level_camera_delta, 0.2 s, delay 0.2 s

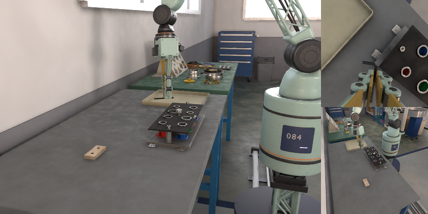R 27 322 1285, 2 99 -16, 26 -16 -95, 6. Base. Camera 1218, 0 29 96, 100 1 0

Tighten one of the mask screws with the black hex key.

R552474447462516492495 B500500500
